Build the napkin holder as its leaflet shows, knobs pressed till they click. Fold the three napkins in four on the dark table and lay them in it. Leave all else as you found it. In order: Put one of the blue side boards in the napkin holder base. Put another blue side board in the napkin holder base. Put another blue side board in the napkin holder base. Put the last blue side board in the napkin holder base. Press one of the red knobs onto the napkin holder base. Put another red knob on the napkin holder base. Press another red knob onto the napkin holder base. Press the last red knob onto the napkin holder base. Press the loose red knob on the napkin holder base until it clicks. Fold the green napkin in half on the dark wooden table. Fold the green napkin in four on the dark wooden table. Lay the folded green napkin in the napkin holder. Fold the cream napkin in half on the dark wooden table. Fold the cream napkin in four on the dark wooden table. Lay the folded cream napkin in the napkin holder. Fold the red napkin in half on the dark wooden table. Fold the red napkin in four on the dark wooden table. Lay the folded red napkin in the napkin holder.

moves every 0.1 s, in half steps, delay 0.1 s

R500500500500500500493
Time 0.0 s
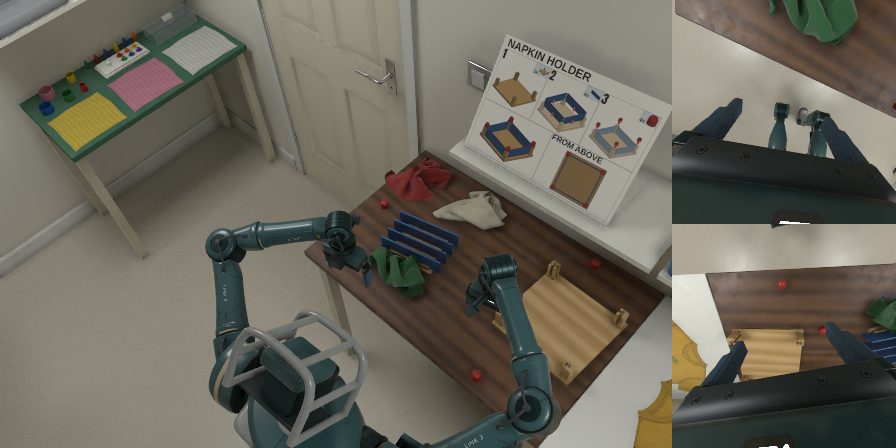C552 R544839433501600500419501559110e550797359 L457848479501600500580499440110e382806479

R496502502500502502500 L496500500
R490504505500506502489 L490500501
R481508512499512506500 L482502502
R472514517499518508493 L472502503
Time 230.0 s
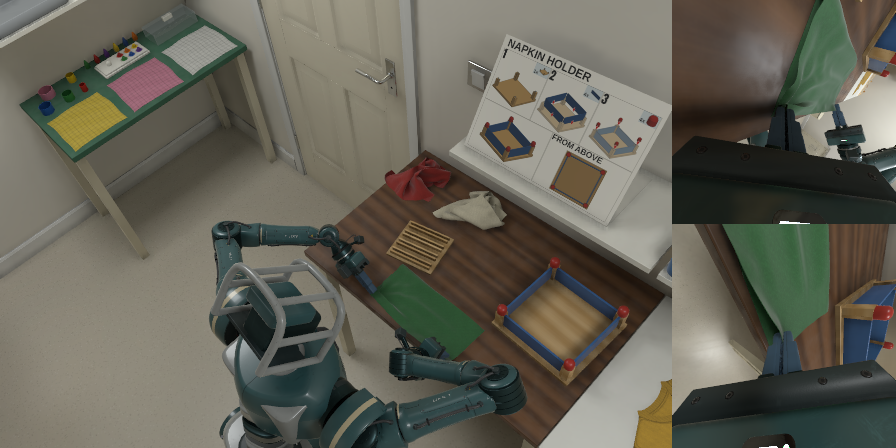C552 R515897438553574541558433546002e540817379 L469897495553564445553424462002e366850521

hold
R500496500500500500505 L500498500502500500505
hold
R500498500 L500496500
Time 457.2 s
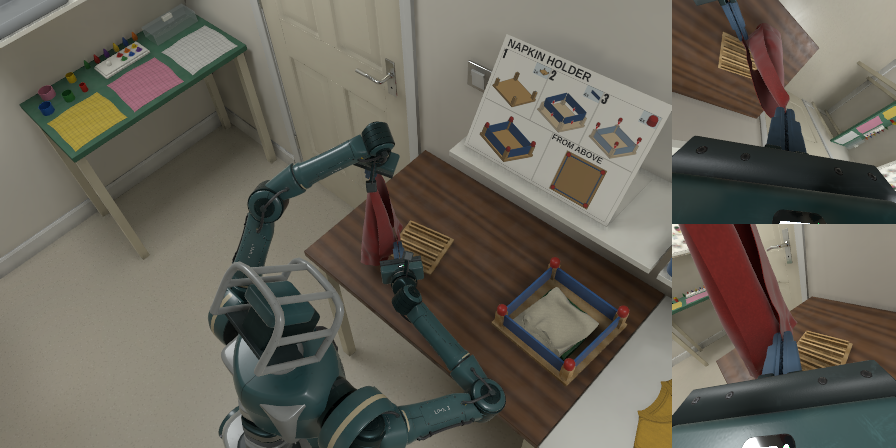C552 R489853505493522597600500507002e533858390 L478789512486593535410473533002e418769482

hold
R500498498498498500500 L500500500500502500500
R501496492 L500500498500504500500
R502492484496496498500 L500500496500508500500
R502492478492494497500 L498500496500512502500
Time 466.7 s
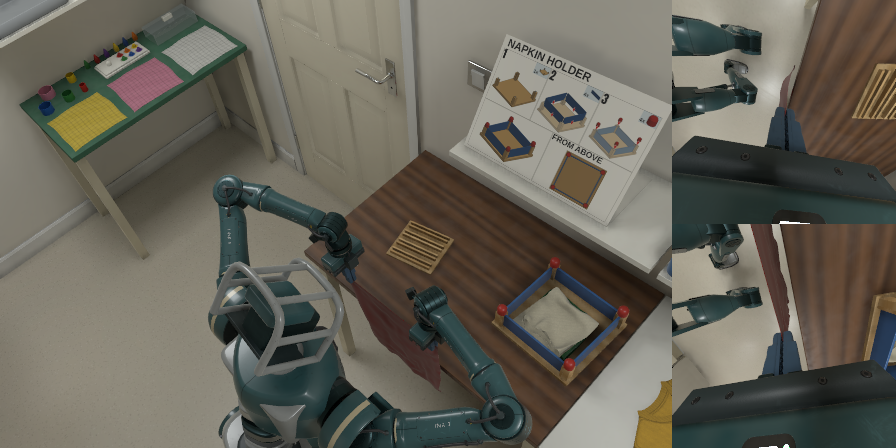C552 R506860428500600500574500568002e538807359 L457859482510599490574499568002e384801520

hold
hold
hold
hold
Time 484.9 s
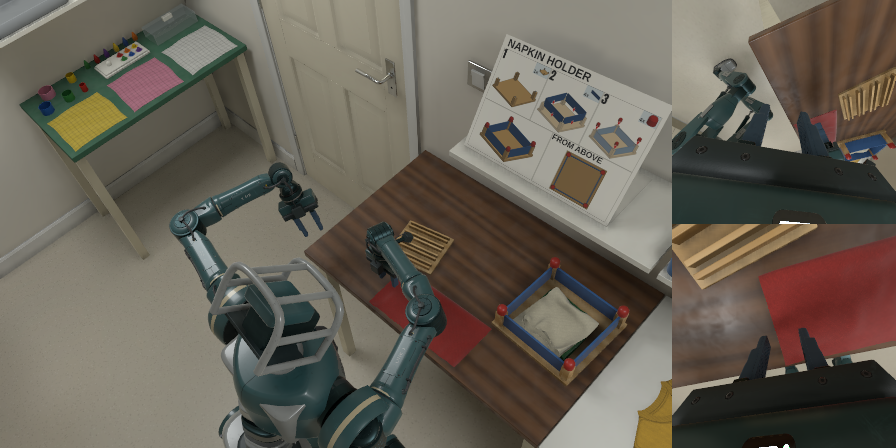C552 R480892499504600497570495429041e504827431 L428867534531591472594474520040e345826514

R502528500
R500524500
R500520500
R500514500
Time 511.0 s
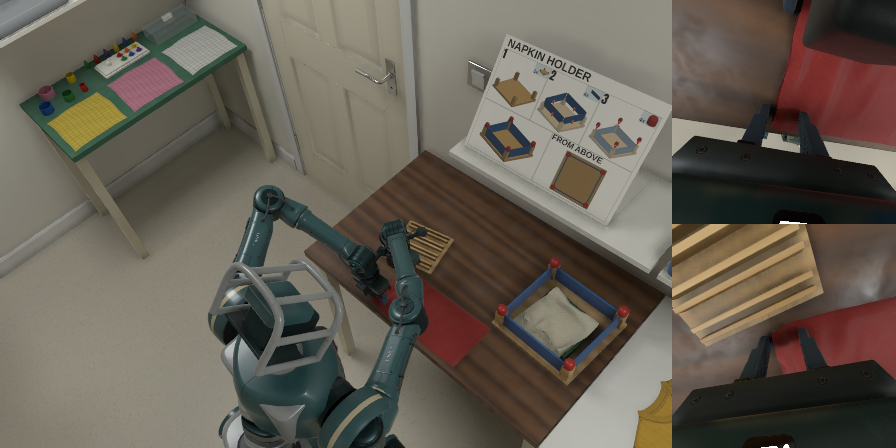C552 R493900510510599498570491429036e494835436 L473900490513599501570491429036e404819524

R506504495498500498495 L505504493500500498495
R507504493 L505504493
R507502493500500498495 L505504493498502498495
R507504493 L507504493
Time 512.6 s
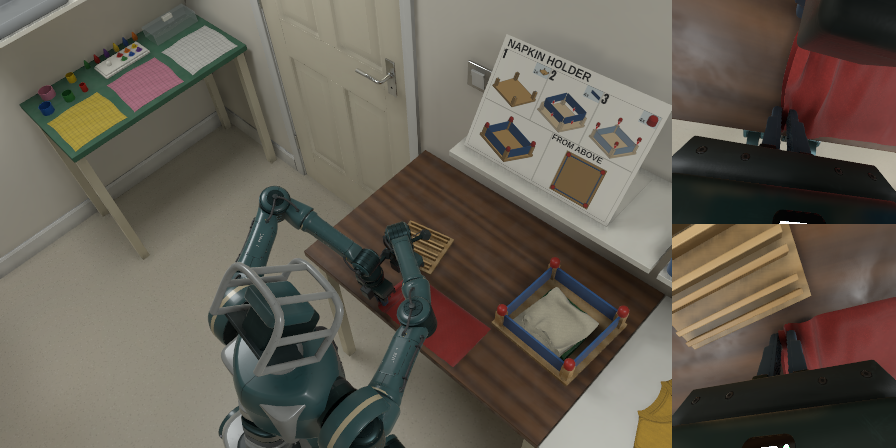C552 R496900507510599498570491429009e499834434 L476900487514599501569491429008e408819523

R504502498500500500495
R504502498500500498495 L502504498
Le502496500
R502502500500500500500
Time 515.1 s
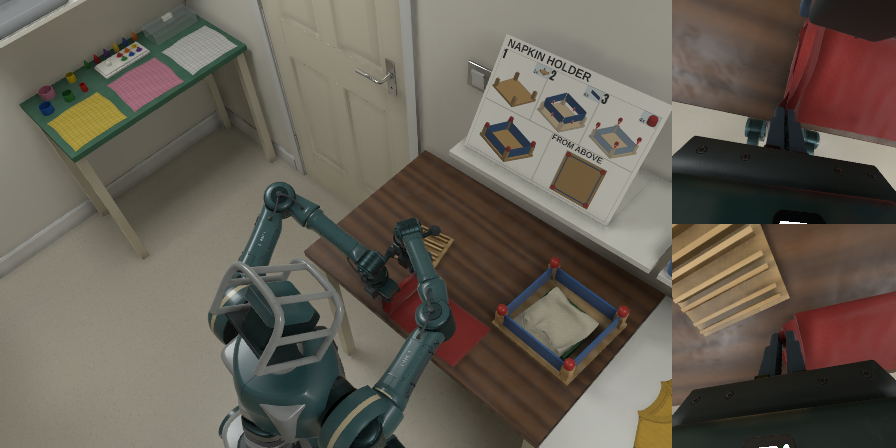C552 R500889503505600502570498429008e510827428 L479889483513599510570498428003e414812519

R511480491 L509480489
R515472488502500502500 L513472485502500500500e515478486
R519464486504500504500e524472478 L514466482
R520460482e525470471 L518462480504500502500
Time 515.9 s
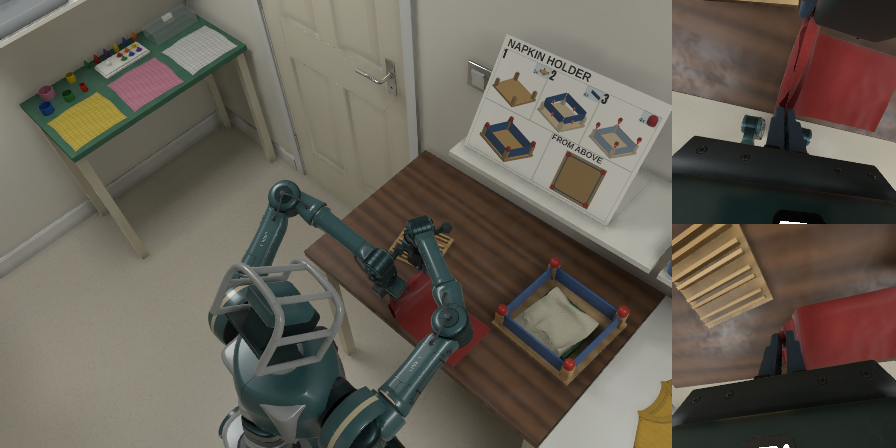C552 R507876496502600506570503429008e518819419 L486876475513598513570500429003e420804514

R531476471 L529476469504500500500
R533480467502500502500 L531480465504500500500
R533482467504500502500 L533484465504500500500
R535484466504500502500 L535484466504500500500
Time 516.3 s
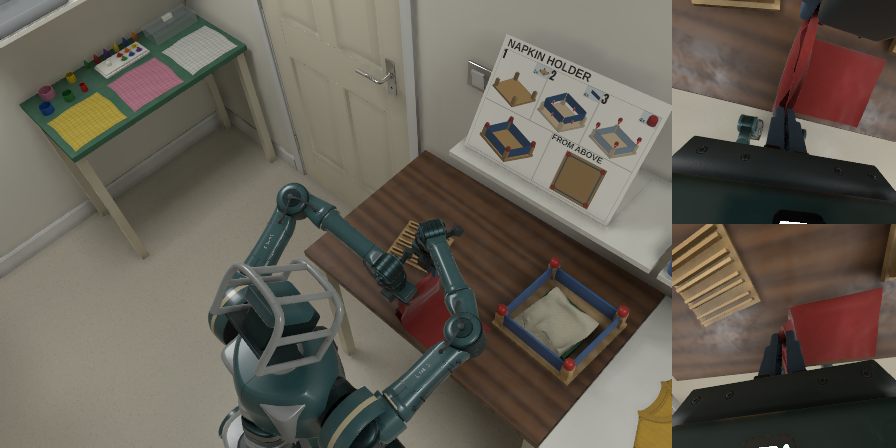C552 R512871491500600509570506429008e525817411 L491871470513598515570502429003e427801508

R535490466504500502500 L535488466
R535496466504500502500 L533494467504498500500
R535502466504500504500 L535502464504498500500e540494458
R535506466504498504500 L535506464506500501500
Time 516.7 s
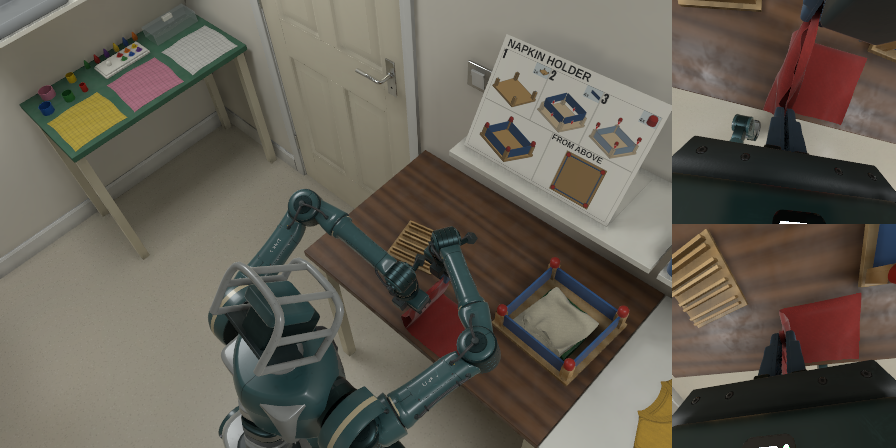C552 R519869483499599512570509429008e531816402 L498869463513597518571504429003e436800501

R535512466504498504500 L535510466506500501500
R535514466506500501500 L535514466
R533518467506500501500 L533516469504500500500
R531520469504500504500 L531520469506498499500
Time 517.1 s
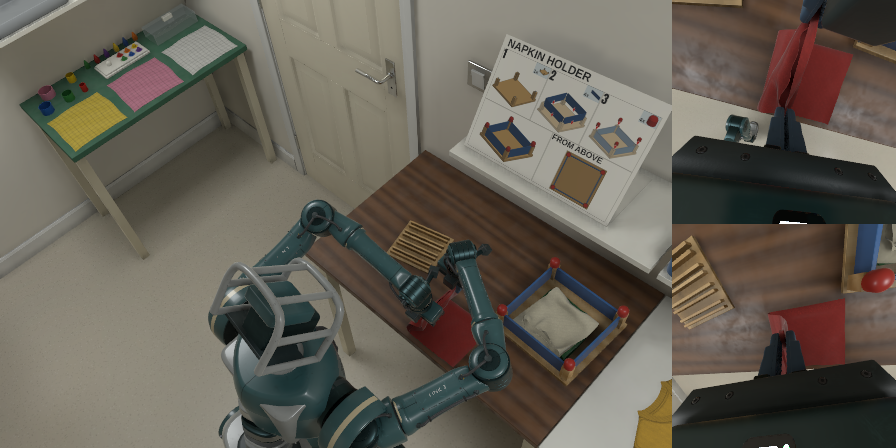C552 R527871475497599517570514430008e536818392 L507871454512597522571507430003e444801492

R531524471504500504500 L529524471
R529528473506500503500 L527528473504500502500
R527534473506500503500 L527532473
R526534475506498503500 L525536473502500500500
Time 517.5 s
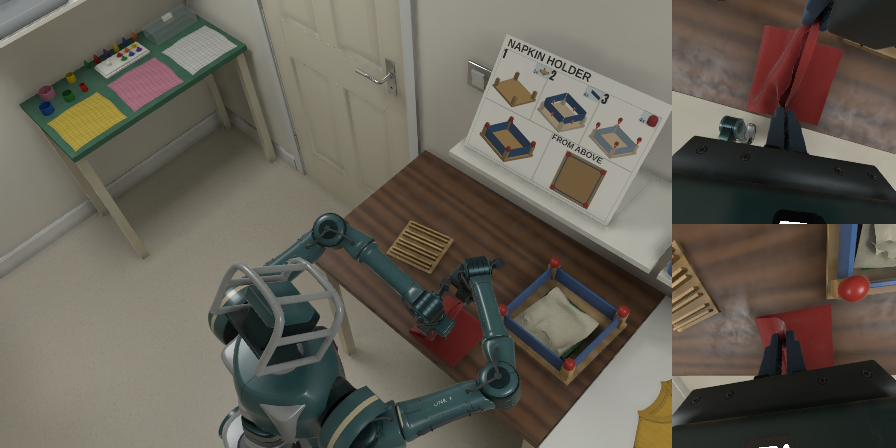C552 R534877469494598520570519431008e539822383 L513876448511596526572510431003e451805483

R524536476 L524538476502500500500
R522538478504500502500 L524538476504500500500
R520540480506500501500 L522538480504500502500
R520538482506500501500 L518538482
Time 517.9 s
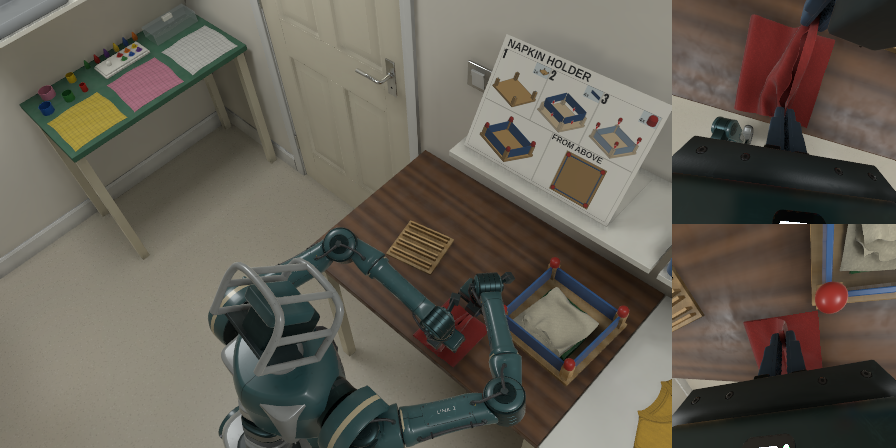C552 R539885464492597524570523432008e541827376 L518884443510595528572512431003e457810476

R515532486504500502500 L515532486
R511524491504500502500 L509526489500500500500
R507514493 L505516493
R504506498 L504508496
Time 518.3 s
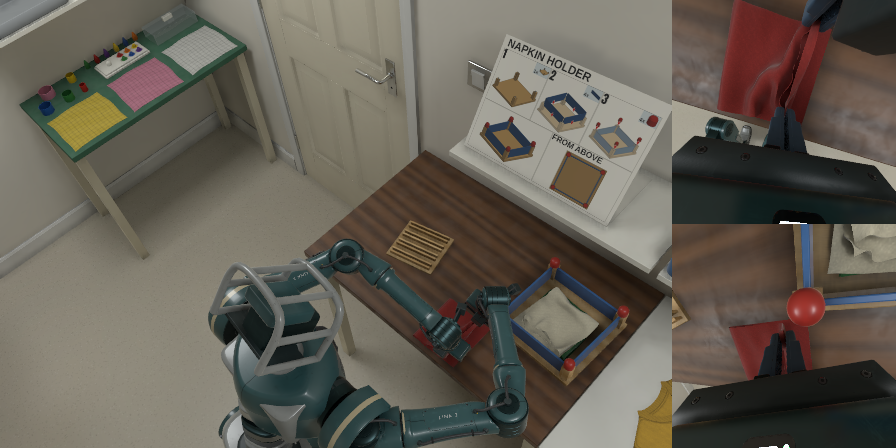C552 R542891461490596527570526433008e542831372 L520891440509595528572513432003e460816471

L502502500
R500502500
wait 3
R502502500 L500502498
R504504498 L502504496
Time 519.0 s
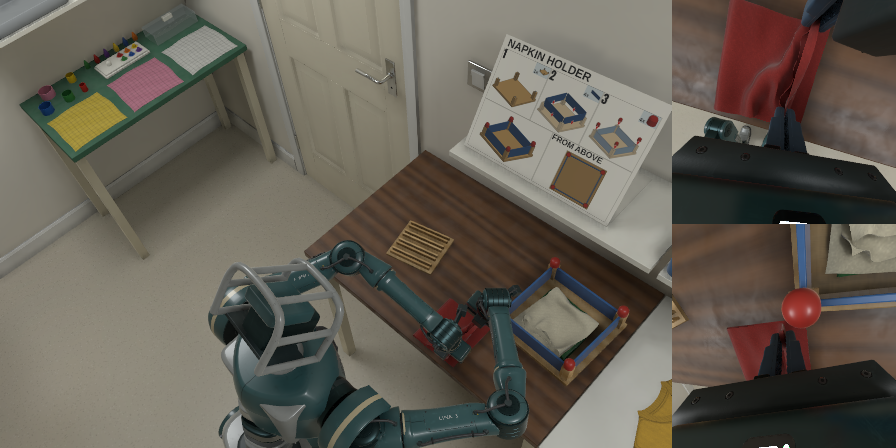C552 R542892461490596527570526433008e542832371 L521891440510595528572513432003e460817470

R505508493 L503508494498500498500
R507510491 L505512491498500496500
R507512489498500498500 L507514489495502494500e501518508
R509514489498500498505 L507514489495502494504e501522510
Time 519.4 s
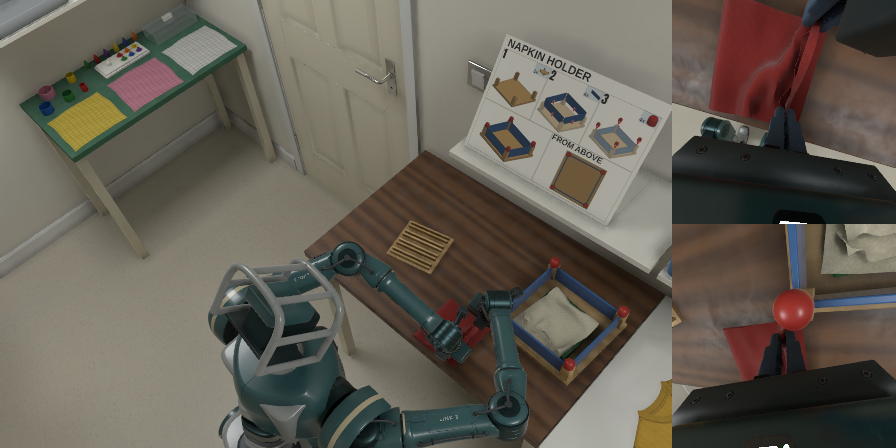C552 R543893460490596527570526433008e542832370 L522893439511596527572511432003e460818470

R509512489 L505512491496502496500e503520506
R509510489500500498490 L507510491496502496506e500508502
R507508491498500498495 L507508491497502494500e502508500
R505506493498500498507 L507506493498500496506e500506500
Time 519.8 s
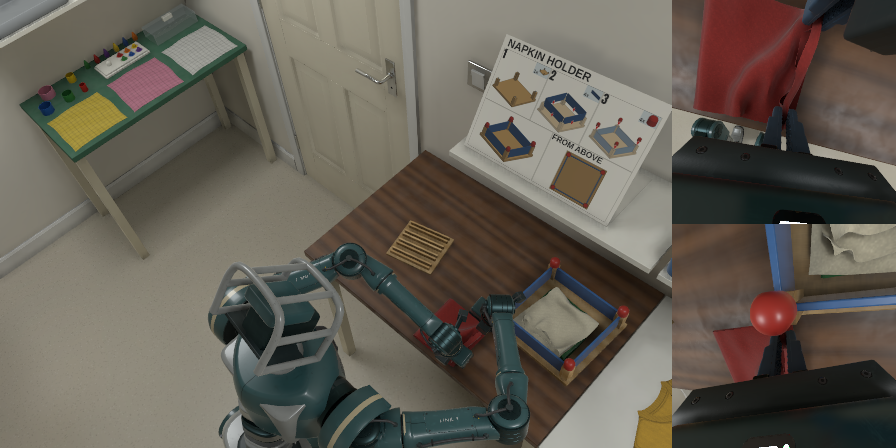C552 R545896458492596526570524433008e542833368 L523895437515596524571506430010e461821471

R505504493498500498500 L505504493496500496500
R505502493498500498506 L506500495498502496505
R505500493498500498500 L505500493498502496500
R505500493498500498505 L507500493498500498505
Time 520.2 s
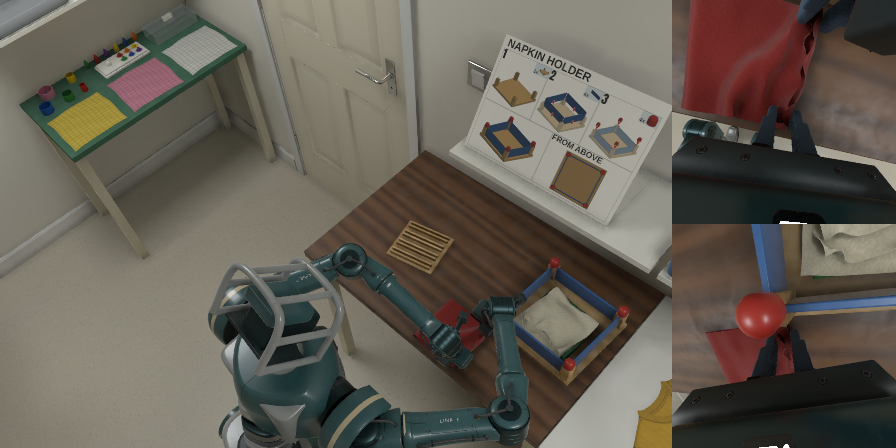C552 R546897456493597525570522433021e542833368 L524896435518596522571503429021e461822471

R505500493498500498500 L505502493496500498500
R505500493498500496500 L506500495496502496500
R507500493498500496500 L505500493
R509500491496502496500 L509500491498502496500
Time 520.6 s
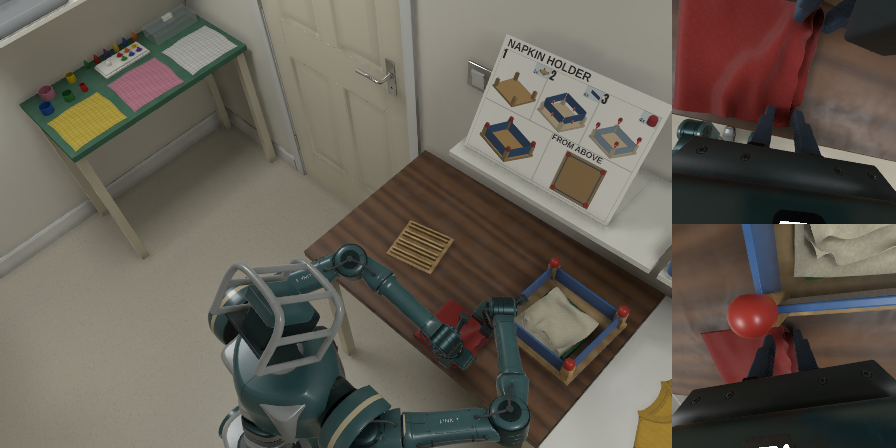C552 R547897455494597523571521432026e542833368 L525897434519596520571500429026e461823471

R511500487 L511500489495502494500
R511500487496500496500 L511498487493502495500
R511496487496500496500 L509496487493502495500
R509492487496500496500 L507492487496502496500
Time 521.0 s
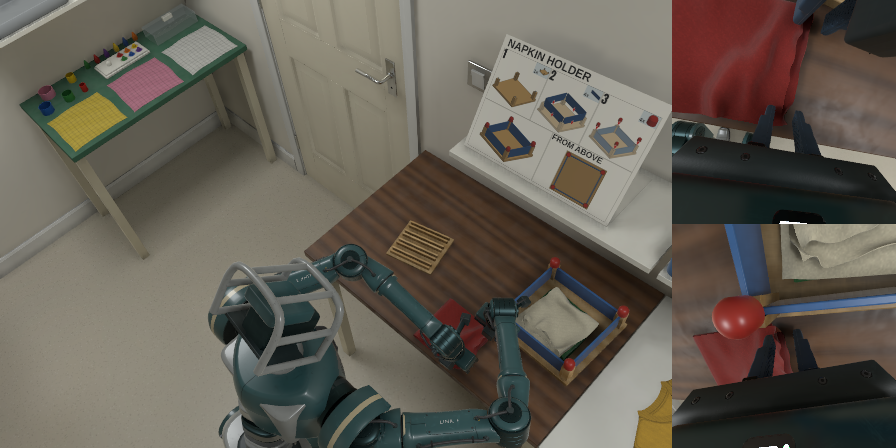C552 R549897452497598520571516431026e542832367 L528896432523596516569495428026e461823471

R505482489 L503484492498502496500
R499474492498500498500 L499474492498502496500
R497468494 L497468494496500496500
R497466494e499480494 L495468494
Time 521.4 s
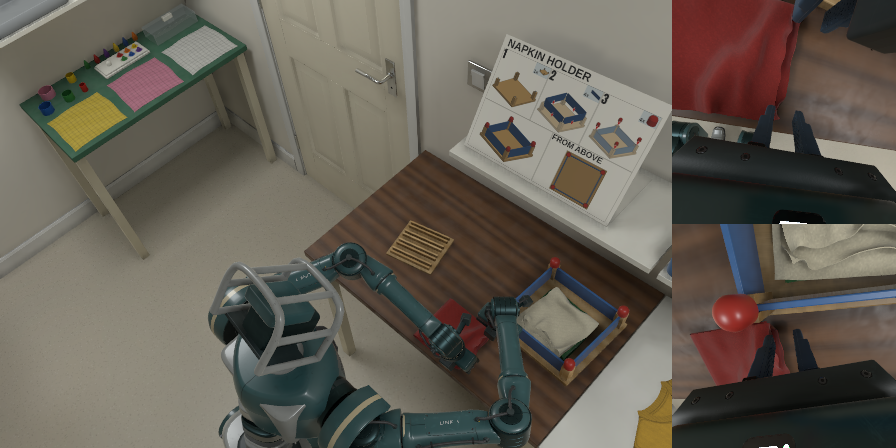C552 R550894450499598518571514431026e542830365 L529894430526596513568492427026e460821472

R498470496500500498500e500482496 L496474496498502498500
R498478496e500488498 L496480496
R498488498e500494500 L498488498
hold
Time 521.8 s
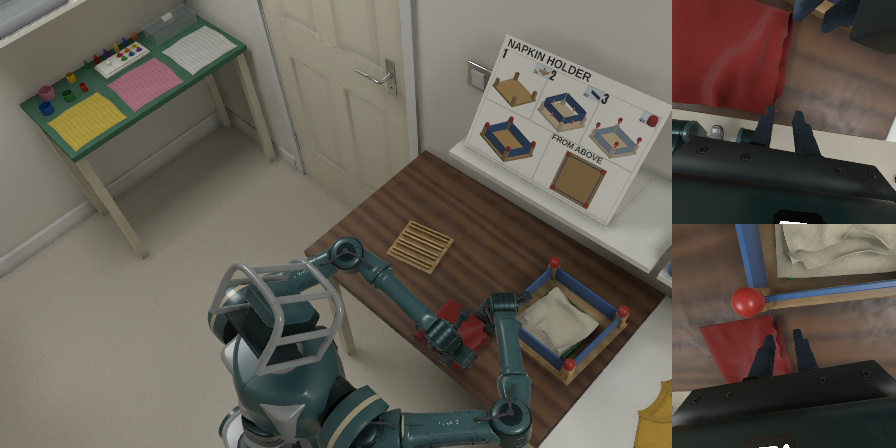C552 R550887449500598518571512431026e542827364 L528887429528595511567489427026e459818473

R500498500
hold
L500500500
hold
L498498500
R498500502498500500500 L492496505
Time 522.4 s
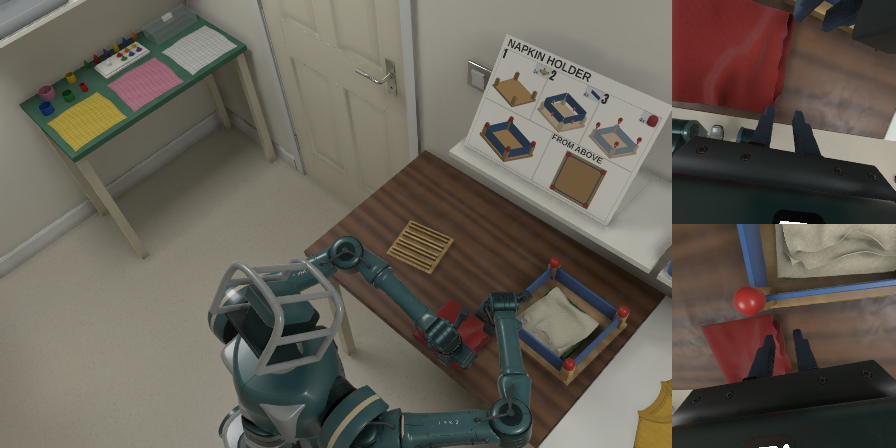C552 R550886449500598518571512431026e542826364 L527886429528595511567489427026e459818473

R494500505498500500503 L485492512
R491498507 L472484523
R489498507498502500500 L461478532
R487496511 L448474539498500500500
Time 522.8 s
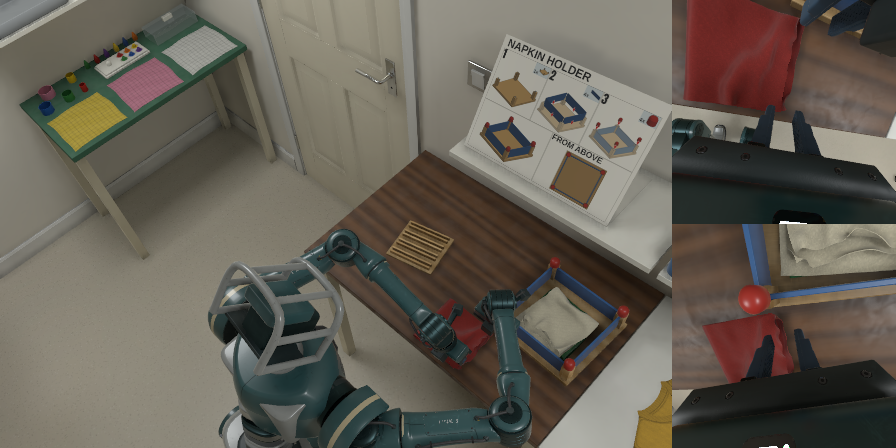C552 R548886450500599517571512431029e542826365 L523884432528595511567489427026e457815477

R483496514496500498504 L440472546498500500503
R481496514 L435472555
R481496512496500500500 L432476561498500502500
R483496512 L429482571
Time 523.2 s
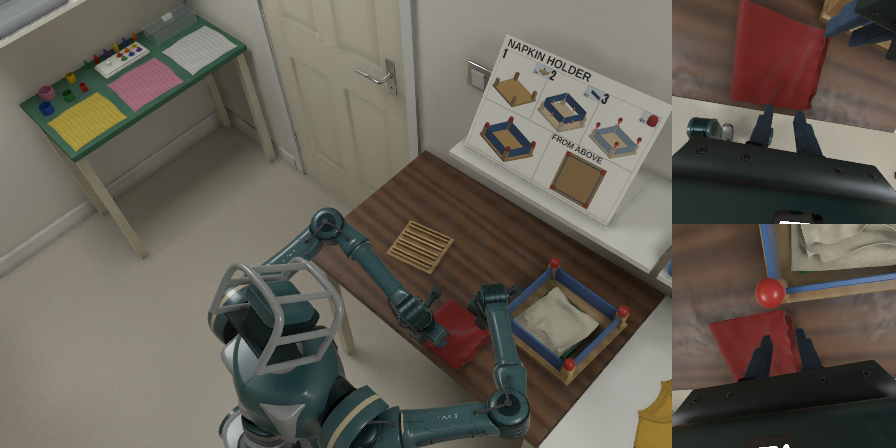C552 R545885452501599514571510430033e542825369 L510878443529595510567488427029e449809491

R483496514496500500505 L427486578498500502504
R481496514 L428488580498500502500
R479496514496502498504 L426488582498500504500
R475498515496502498500 L424488584498498504500
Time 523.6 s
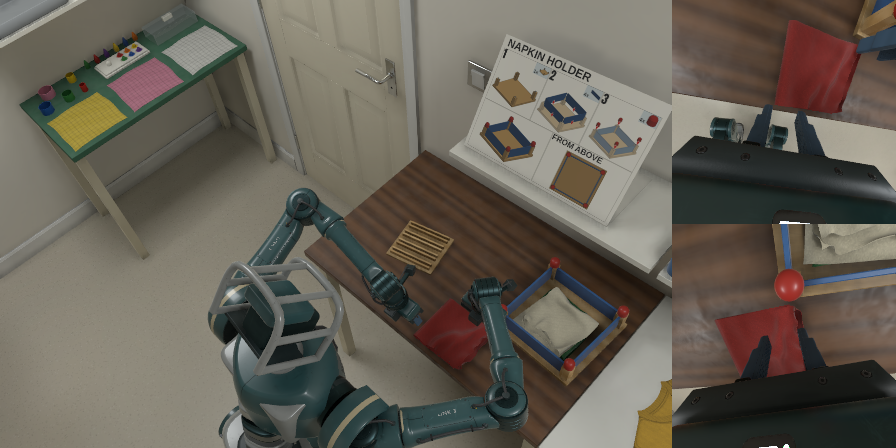C552 R541884455501599512570508429042e541825373 L495875459528596509567487427033e433806507

R470502517494500499504 L424490584496500502503e393498553
R464506518494500499500 L424490584496500502500
R460506520494500499504e492490537 L426488582
R458508518492500501500 L426488584498500504500
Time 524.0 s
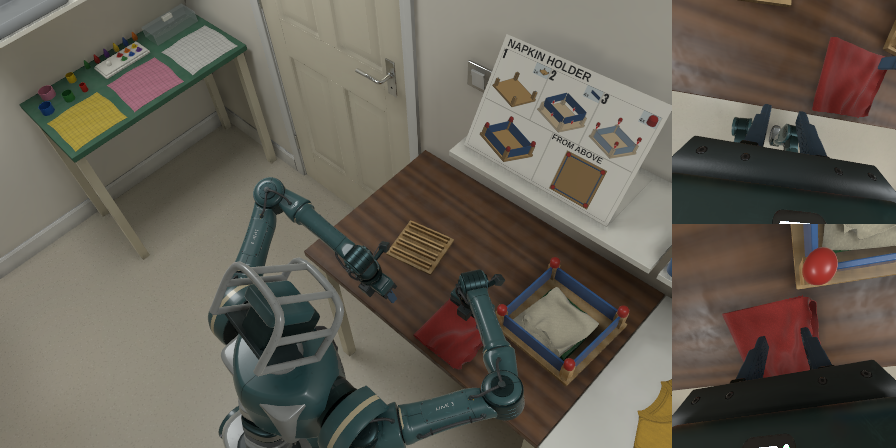C552 R534885459502600508570504429050e540824379 L479872477527596507567486427036e410806519

R456508518492502501503 L426488584498500504504
R456510518492502499500 L426488582
R454510521492500499503 L428490582498500502500
R456510520492500499500 L435490573e401522494
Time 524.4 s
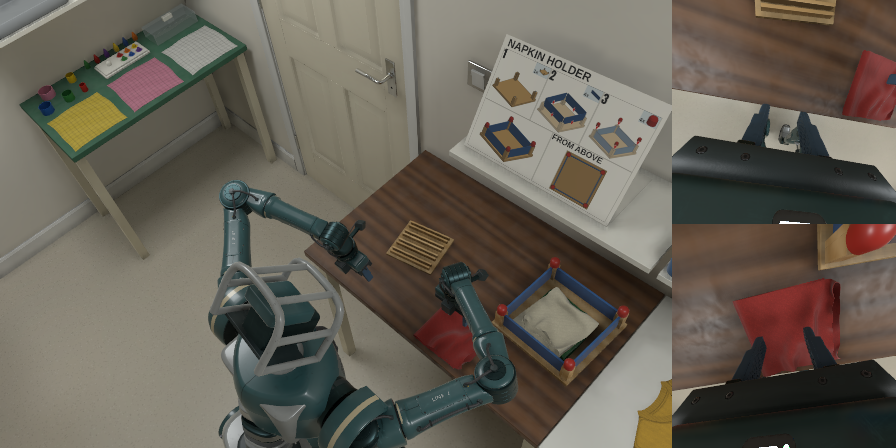C552 R525887463503600502570499428056e538823387 L463869495526596505567486427040e384811524

R458512518494500499500 L444490564
R463514514494500499500 L460494544500500502500
R471516513 L473496531
R481518508498500500500 L487498515
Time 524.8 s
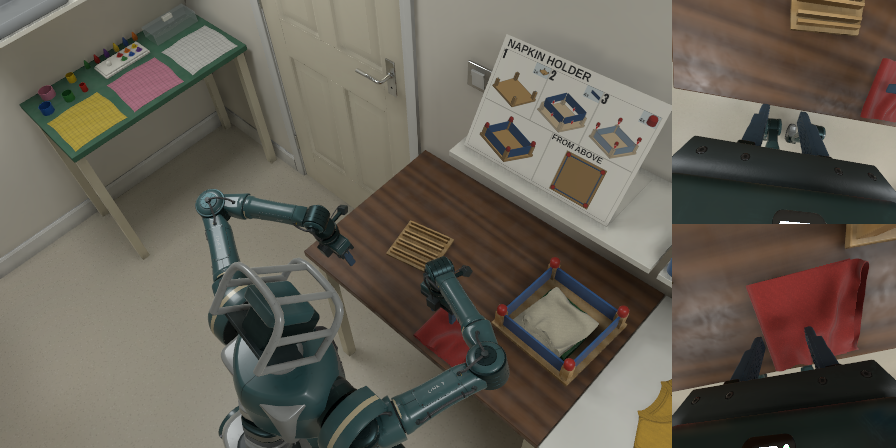C552 R516890466504600496570495428056e535824396 L452868506525597504567486427040e366816522

R486520505498500500500
R492518503 L500500500
R496514500
R496508500
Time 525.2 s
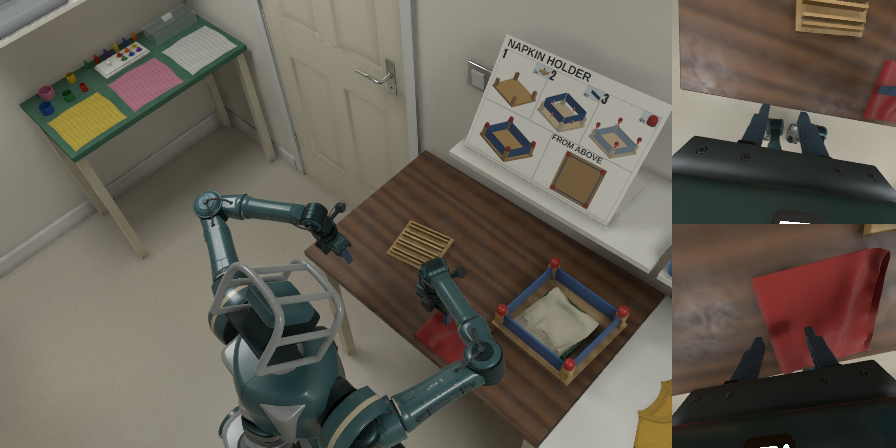C552 R514893468504600495569494428056e534825399 L451868508525597505567486427040e364817522

hold
R500500500
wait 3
R500502500
R500504500
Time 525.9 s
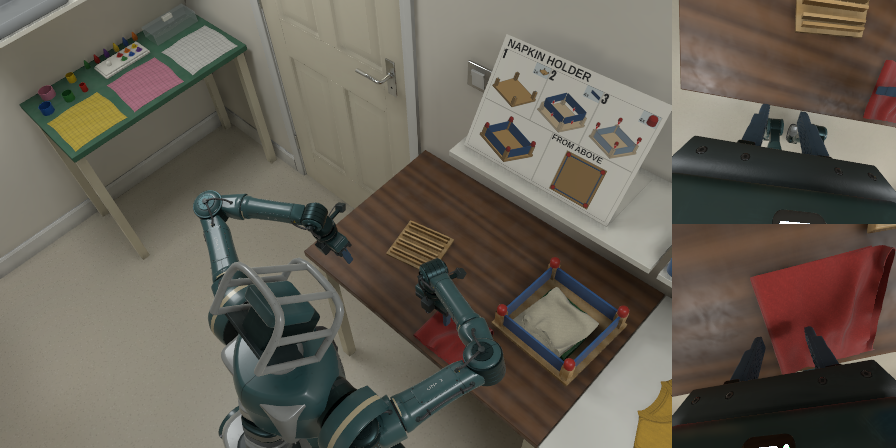C552 R513894467504600495570494428056e534826399 L451868508525597505567486427040e364817522

R500510500
R500512500500500498500
R500514500
R500514500
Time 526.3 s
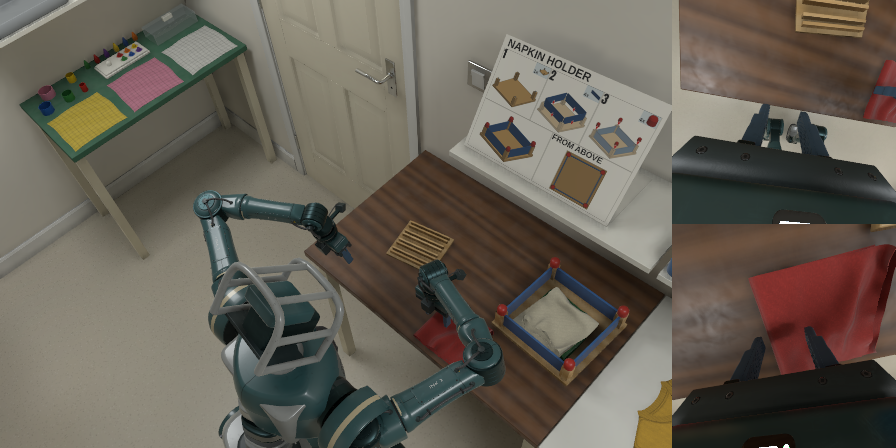C552 R513896467504600495569493428056e534827399 L451868508525597505567486427040e364817522

R502514500
R500514498
R500512498
R500512500
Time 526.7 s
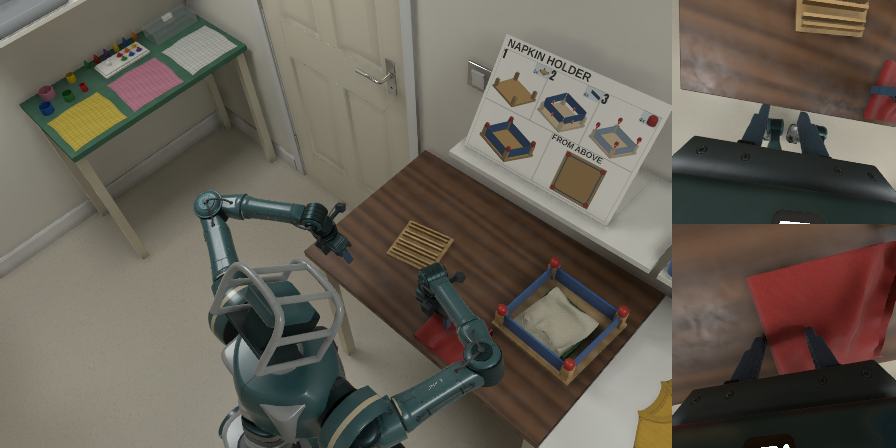C552 R513899467504600495570494428056e534828399 L451868508525597505567486427040e364817522

R500508500
R500506500
hold
hold
hold
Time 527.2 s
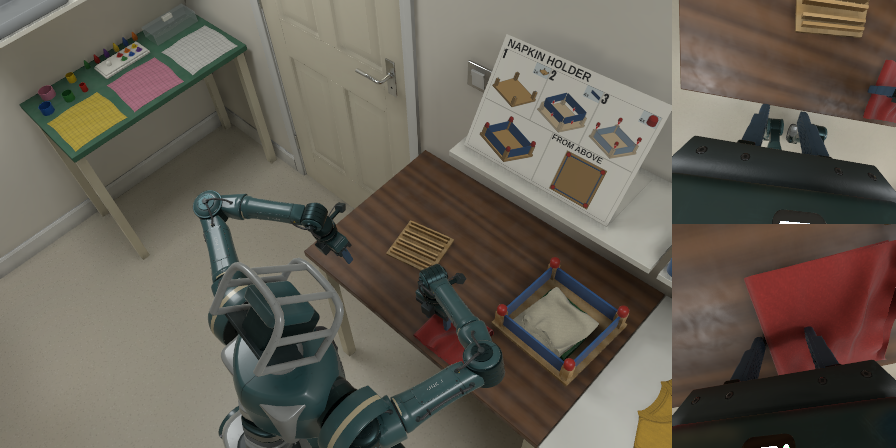C552 R513900467504600496569494428056e534829399 L451868508525597505567486427040e364817522

R500504500500500500496
R502504498
R502504498500500498491
R506502495
R505502493498500498496
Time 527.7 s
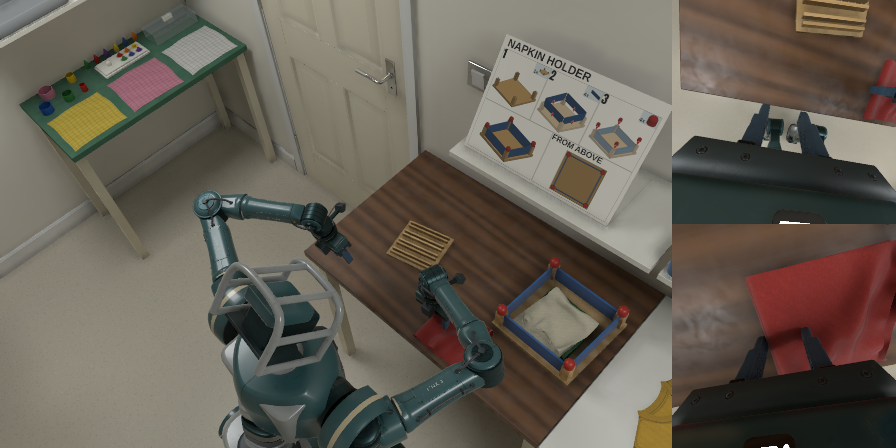C552 R513900467504600496570494428048e534829399 L451868508525597505567486427040e364817522

R507502493
R505502493498500500495
R506502495
R504502496500500500495
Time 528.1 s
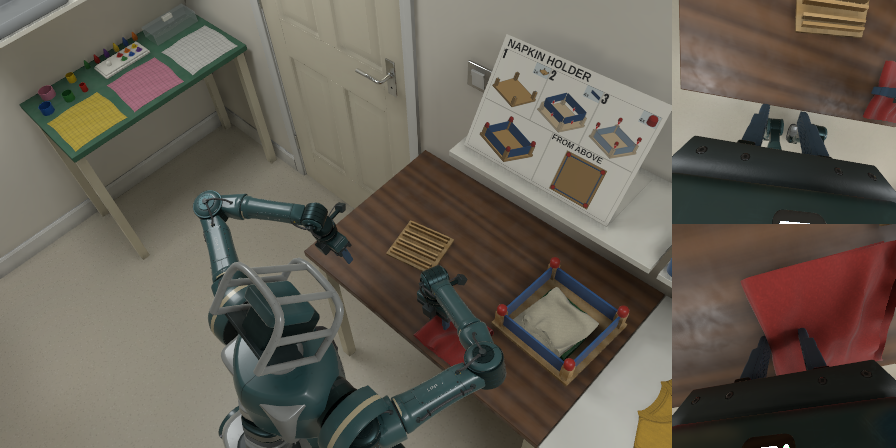C552 R514900466505600496570494428039e534829398 L451868508525597505567486427040e364817522

R506502495
R504502496500500500496
R504500498
R504500498500500500496
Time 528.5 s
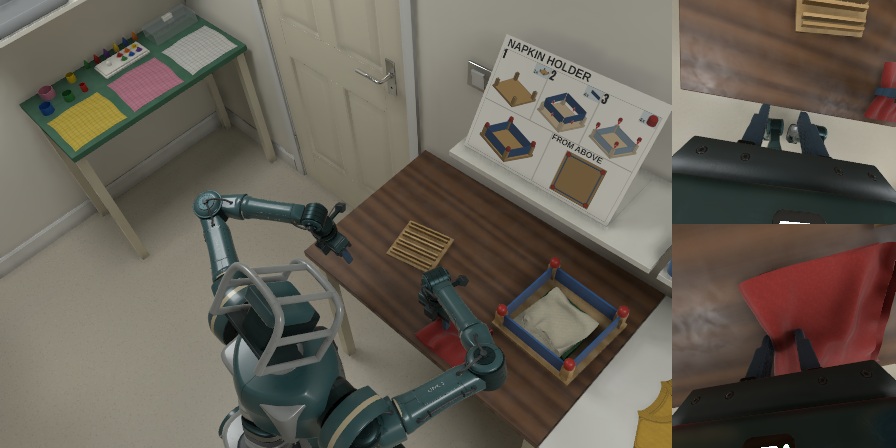C552 R515900465504600496569494428030e535829397 L451868508525597505567486427040e364817522

R504500498
R502502496500500500495
R502502496
R504502498500500500496
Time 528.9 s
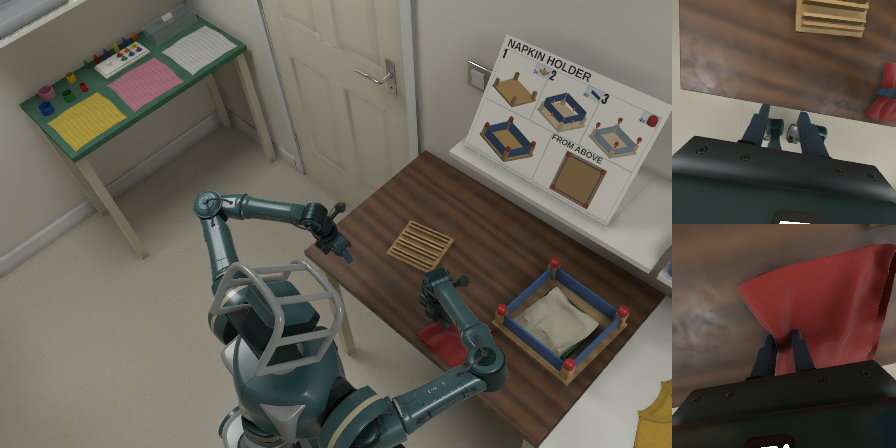C552 R516900465505600496569494428022e535829397 L451868508525597505567486427040e364817522

R504502498
R504502496500500500495
R504502496
R504502496500500500496
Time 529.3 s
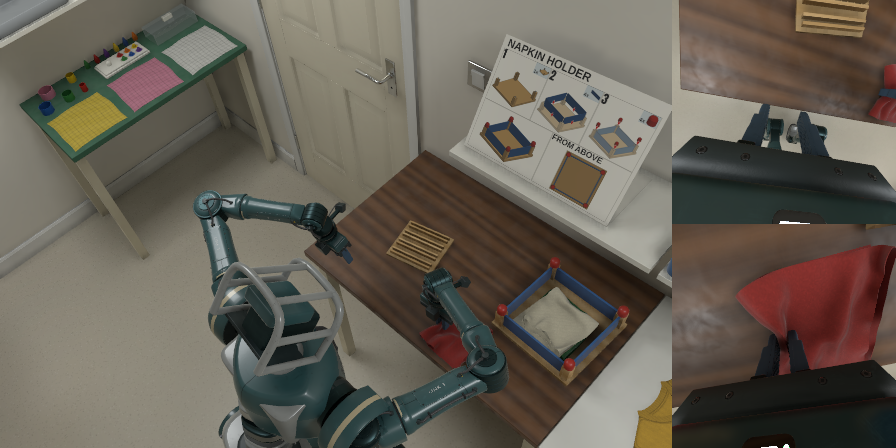C552 R516900464505600496569494428014e535829396 L451868508525597505567486427040e364817522

R504500496
R504500498500500500497
R504500498
R504500498
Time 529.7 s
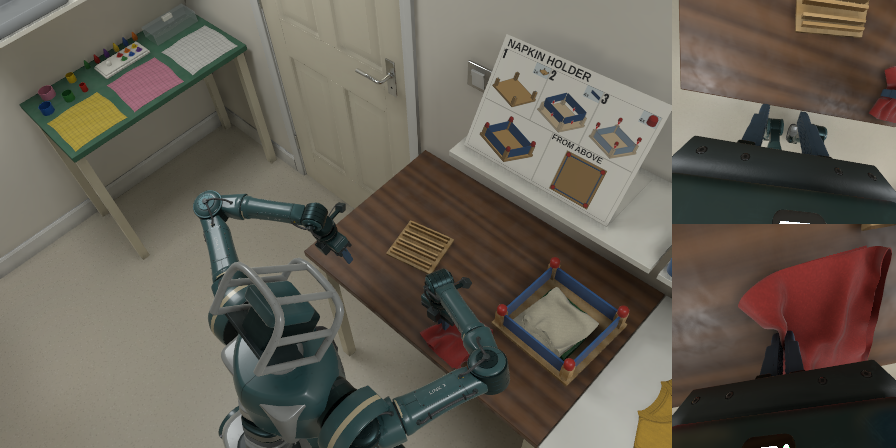C552 R517900463505600496570494428005e536829395 L451868508525597505567486427040e364817522

R504500498
R504500498
R502500498
hold
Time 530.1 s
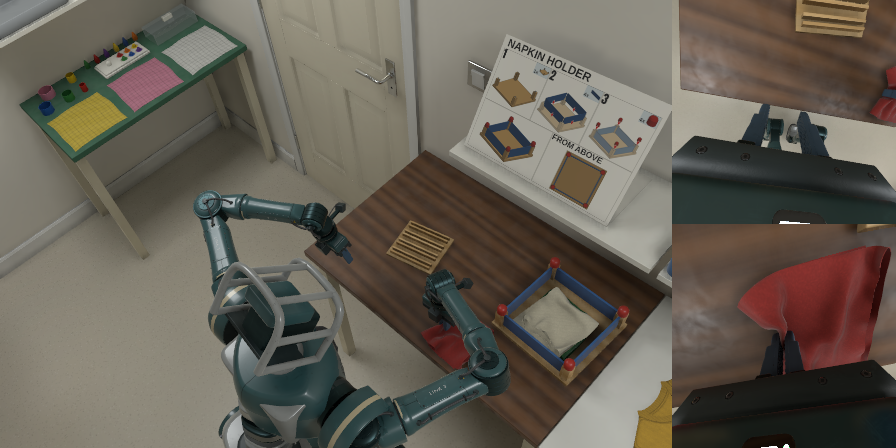C552 R518900463504600496570494428005e536829394 L451868508525597505567486427040e364817522

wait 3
R500498500
R500494498
R502488498
R504482498502500502500
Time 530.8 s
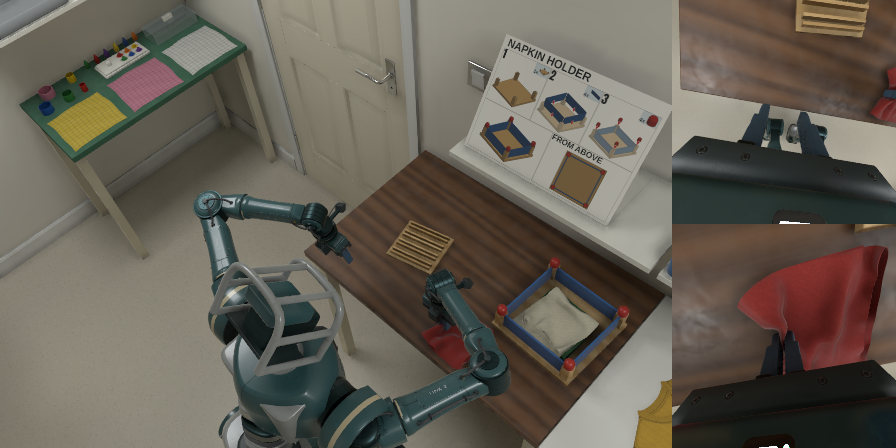C552 R518899463505600496570494428005e536828394 L451868508525597505567486427040e364817522

R504476496502500504500
R503472494502500504500
R505468493502500502500
R509464491502500502500
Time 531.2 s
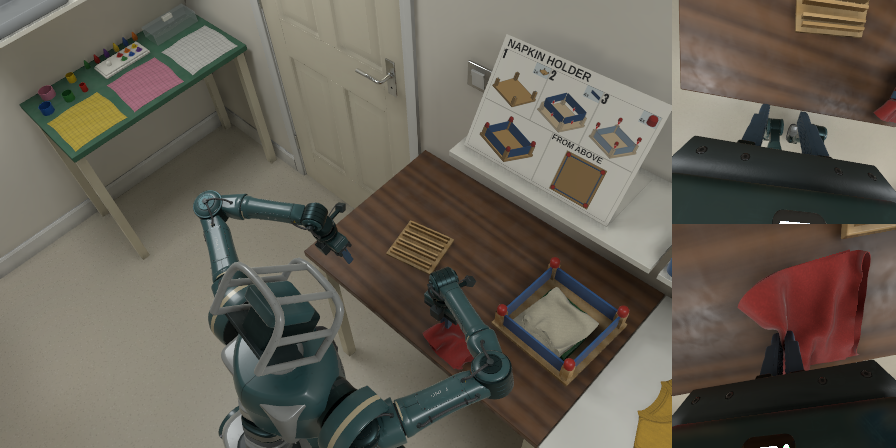C552 R519894462503600497570496428005e537826392 L451868508525597505567486427040e364817522

R509460489502500504500
R509460489502500504500
R509466491
R505476493502500502500
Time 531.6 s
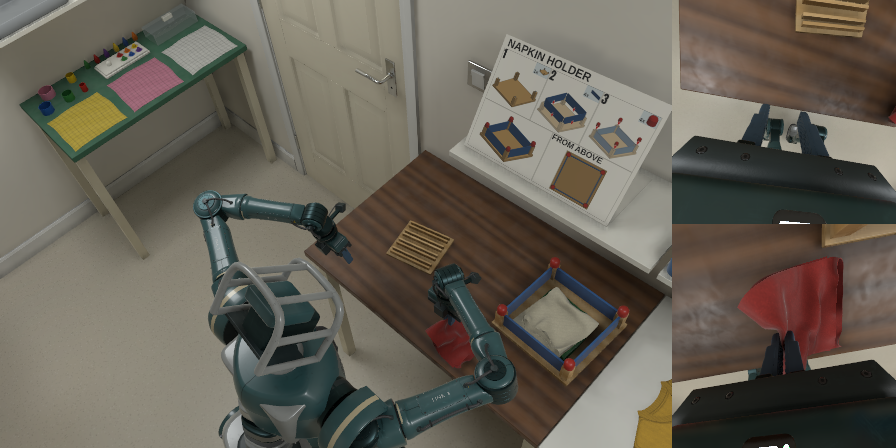C552 R521886459501600499570499428005e538823387 L451868508525597505567486427040e364817522

R504484496
R502492498
R500498500
hold
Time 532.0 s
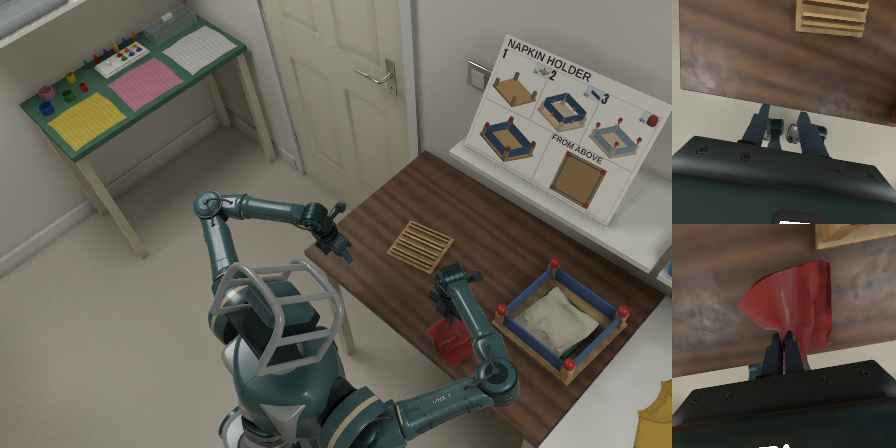C552 R521883459500600500570500428005e539822385 L451868508525597505567486427040e364817522

hold
R502494498500502500500
R504488496500504500500
R507480491500506500500
R509476487500508500500
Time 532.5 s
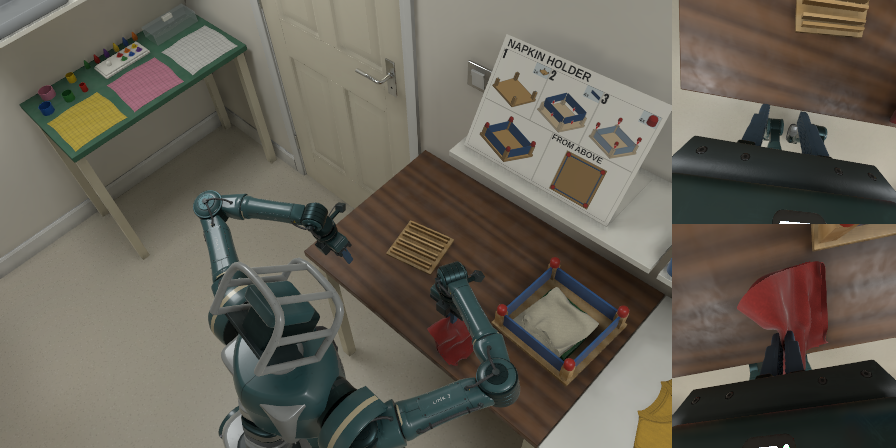C552 R522881458500600500568500427005e539821385 L451868508525597505567486427040e364817522

R512466483500510500500
R514460481500514500500e502476476
R516462478500518500500
R518464476500522500500
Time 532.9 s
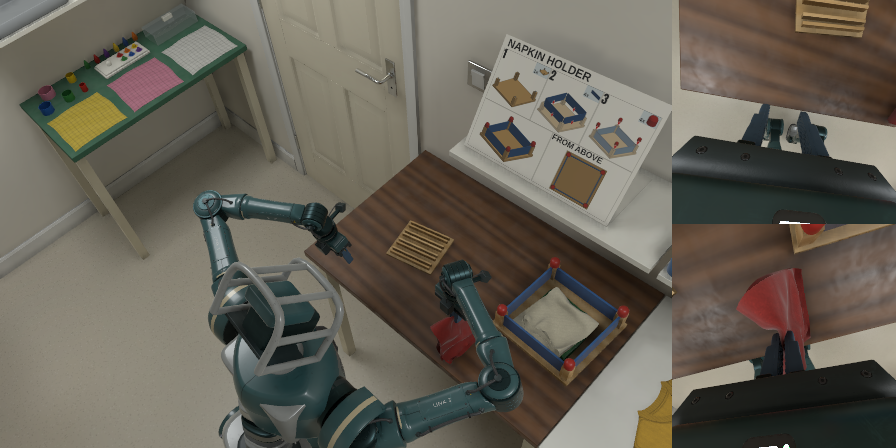C552 R525874454500600500561500421005e539818380 L451868508525597505567486427040e364817522

R516470476500526500500
R516474476500530500500
R516478474498532500500
R515480472498534500500
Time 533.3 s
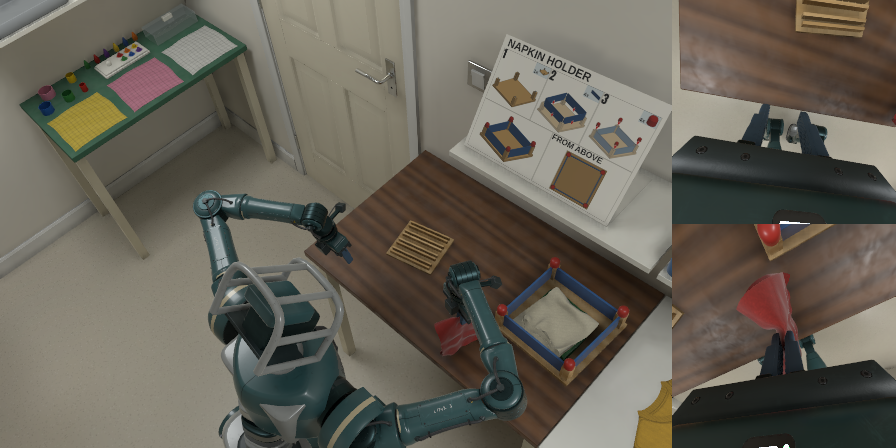C552 R528868450500600500547500412005e539815375 L451868508525597505567486427040e364817522

R513482473500536500500
R514482475500536500500
R516482474500536500500
R515484472500534500500
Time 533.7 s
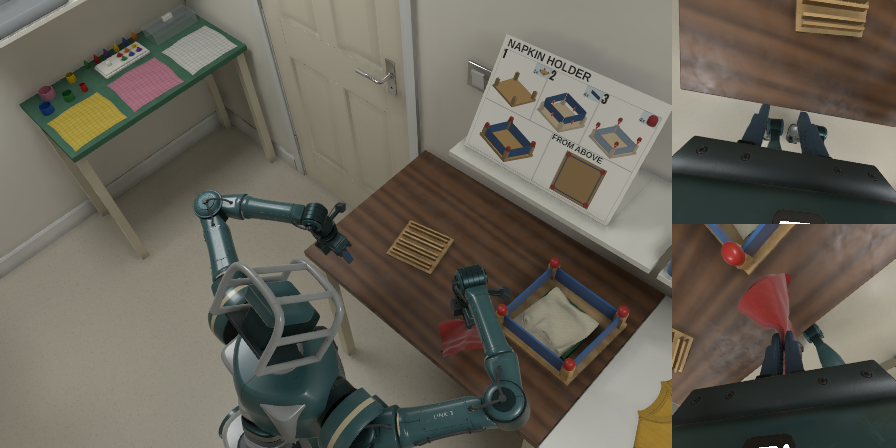C552 R531864444500600500522500402005e540813369 L451868508525597505567486427040e364817522

R515486472500534500500
R515488472500536500500
R517490470498536500500
R517494468498536500500e497494470
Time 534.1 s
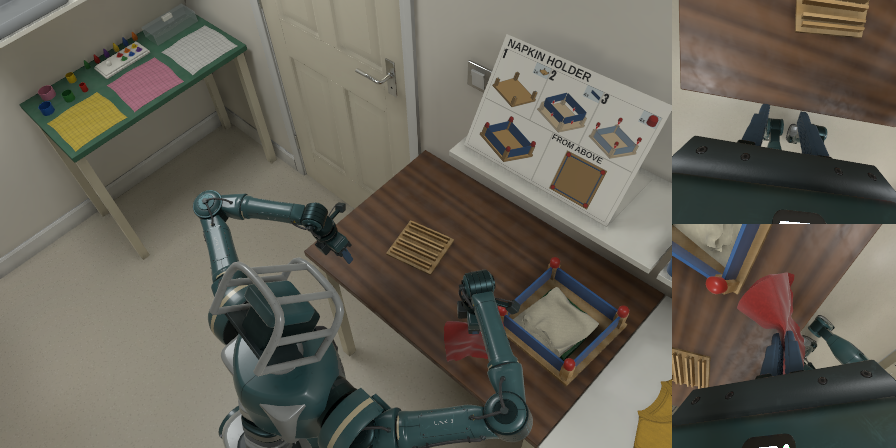C552 R535861437500600500492500400005e540812362 L451868508525597505567486427040e364817522

R517496470500534500500e497496466
R519498470500534500500e497500468
R521500468500536500500
R519498468500536500500
